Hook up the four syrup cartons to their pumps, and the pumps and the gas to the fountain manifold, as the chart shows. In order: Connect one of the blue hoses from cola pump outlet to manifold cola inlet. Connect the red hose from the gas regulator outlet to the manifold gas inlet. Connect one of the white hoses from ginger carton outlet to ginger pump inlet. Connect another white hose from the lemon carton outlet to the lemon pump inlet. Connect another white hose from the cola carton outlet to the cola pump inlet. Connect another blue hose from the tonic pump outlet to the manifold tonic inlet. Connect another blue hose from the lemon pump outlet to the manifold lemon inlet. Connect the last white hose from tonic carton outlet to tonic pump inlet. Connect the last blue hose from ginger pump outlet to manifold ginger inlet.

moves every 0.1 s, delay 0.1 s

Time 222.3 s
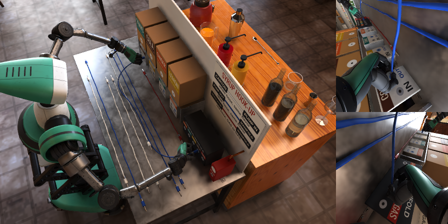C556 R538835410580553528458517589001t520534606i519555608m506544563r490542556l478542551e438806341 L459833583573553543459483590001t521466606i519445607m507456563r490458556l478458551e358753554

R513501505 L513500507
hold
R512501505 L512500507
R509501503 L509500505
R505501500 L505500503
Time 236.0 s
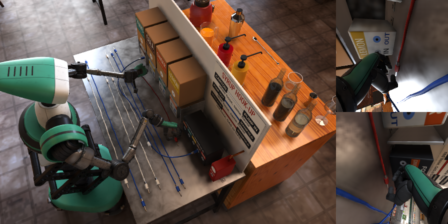C556 R514841432530568433591500541010t517530606i517565608m506544574r490540566l478539559e440824379 L455842560469568567409500458010t517471606i517436608m506457574r490460566l478461560e365814538

R506505503497511509500 L506505501495488508500
R504507503497509507500 L505507500496491507500
R501507502498505504500 L503507500498495504500
R500509500 L500509500
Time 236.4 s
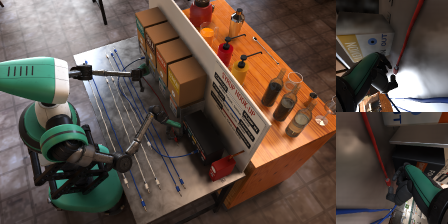C556 R515844433511567427596513527010t517530606i517565608m506544574r490540566l478539559e443820390 L456844560452568556417487445010t517471606i517436608m506457574r490460566l478461560e375814533

R500511500 L499510499
R499510500 L500510499
R499507500501500500500 L500508499
hold
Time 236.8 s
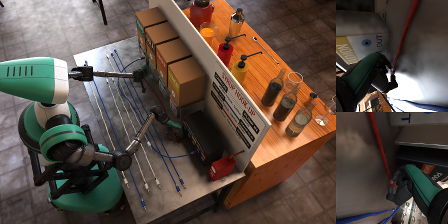C556 R515847433510567427596513525010t517530606i517565608m506544574r490540566l478539559e443820391 L456847560451568555418487444009t517471606i518436607m506457574r490460566l478461560e376814532

Ri500499500
hold
Rt500503500i500498500 Lt500497500i500502501
Rt500505500i500496501 Lt500495500i500504501
hold
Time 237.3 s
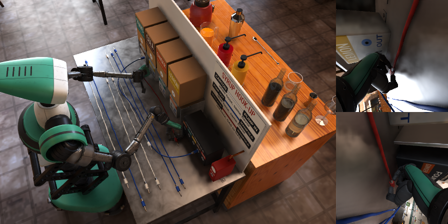C556 R515847433510568427596512525009t517530606i518565607m506544574r490540566l478539559e442821391 L456847560452568555418488444009t517470606i518436607m506457574r490460566l478461560e376815532

Li500505500
R499506500i501495500 Lt500498500i500505500
Rt500501500
Rt500501500i501495500 Lt500503500i500503500
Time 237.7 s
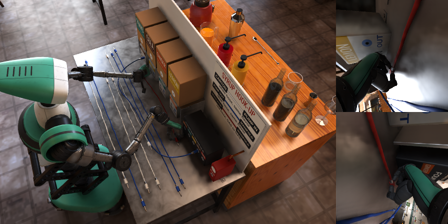C556 R515847433510568428596512525004t517534606i518563608m506544574r490540566l478539559e442821391 L457847561452568555418488444004t517466606i518438608m506457574r490460566l478461560e376814532

Rt500498500i500499500 Lt501495496i501508496m500500499r500500498l501500499
Rt501506496i501492496m500500499r500500499l501500499 Lt502486491i503515491m500500497r500500497l501500497
Rt502514491i503484491m500500497r500500497l501500497 Lt503479488i504520487
Rt503520487i505479487 L499507499m500500497r500500497l501500497
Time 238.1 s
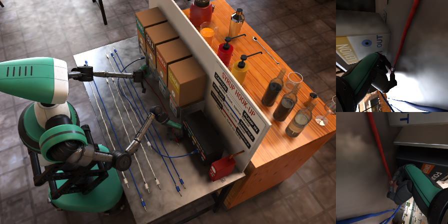C556 R515847433510568427596512525003t517534606i518562607m506544574r490540566l479539559e442821391 L457847560452568555418488444003t518466605i518439607m506457573r490460565l479461559e376815532

Ri504481488m500500497r500500497 Lm500500497r500500497l501500497
Rt502520488i504481489m500500497r500500497l501500498 Lt502480488i504520489m500500497
Rm500500497l501500498 Lm500500497r500500497l500500498
Ri504480489m500500497r500500497l500500498 Lm500500497r500500497l500500498
